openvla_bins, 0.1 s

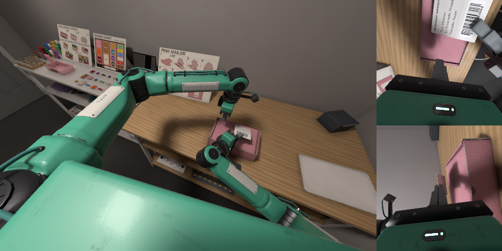R 235 47 592, 78 -33 54, -10 78 62, 0. L 178 -37 642, 1 62 79, -41 72 -56, 0. Base. Camera 639, 0 -62 -79

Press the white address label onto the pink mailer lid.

128 131 133 128 128 128 1 142 137 125 128 128 128 3 128 128 128
